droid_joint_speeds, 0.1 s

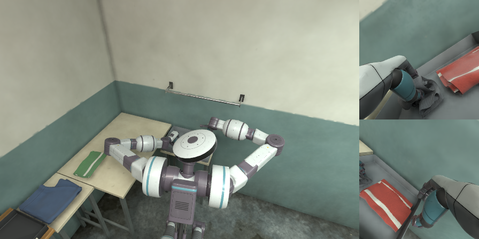R joints 137 47 -96 119 62 -77 75, 735 -111 929, -1 0 -100, 100 1 -1, 61, tips 22 17 154, 30 98 155, 6 99 155. L joints 111 61 -99 116 -5 -44 93, 809 199 770, 54 -12 -83, -81 19 -55, 9, tips 19 -36 154, 30 -65 156, 5 -65 156. Torso joints 290. Base. Camera -632 -88 2093, 79 14 -59, 18 -98 1

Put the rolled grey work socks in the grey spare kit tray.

[0.00, 0.00, 0.00, 0.00, 0.00, 0.00, 0.00, 0.49, 0.000, 0.000, 0.000, 0.000, 0.000, 0.000, 0.000, 0.000, 0.000, -0.01, 0.00, 0.00, 0.00, -0.03, 0.00, 0.02, 1.00, 0.000, 0.000, 0.000, 0.000, 0.000, 0.000, 0.000, 0.000, 0.000, 0.000, 0.000, 0.000, 0.00]
